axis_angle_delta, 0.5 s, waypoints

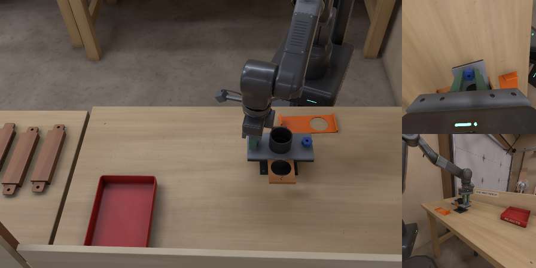R 555 -10 85, 0 0 -100, -98 -20 0, 25. Base. Camera 1215 213 972, -55 -31 -78, -43 90 -6

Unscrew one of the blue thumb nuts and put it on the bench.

position: 0.1 0.0 0.0; rotation: 0.00 0.00 1.00 61.5; gripper: 3.5
base: 0.0 0.0 0.0
